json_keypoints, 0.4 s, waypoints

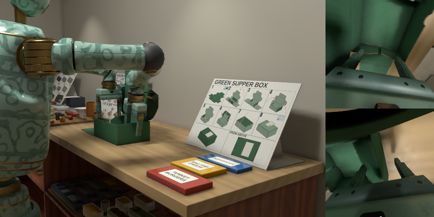R 495 -73 58, 1 18 -98, -5 -98 -18, 80. L 505 140 92, 0 0 -100, -100 4 0, 89. Base. Camera -249 -1223 327, 61 78 -13, 79 -62 0
{"right": {"points": [494.5, -94.1, 176.3, 497.7, -23.5, 67.1, 492.5, -122.2, 49.3]}, "left": {"points": [505.1, 140.1, 212.5, 450.1, 142.0, 92.7, 559.4, 137.4, 92.3]}, "base": [0.0, 0.0, 0.000]}

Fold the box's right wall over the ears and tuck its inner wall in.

{"right": {"points": [490.8, -71.9, 160.7, 507.8, -22.1, 41.7, 502.9, -122.3, 41.3]}, "left": {"points": [507.7, 141.4, 202.0, 450.2, 143.8, 83.2, 560.0, 139.2, 80.8]}, "base": [-0.1, -0.1, 0.000]}
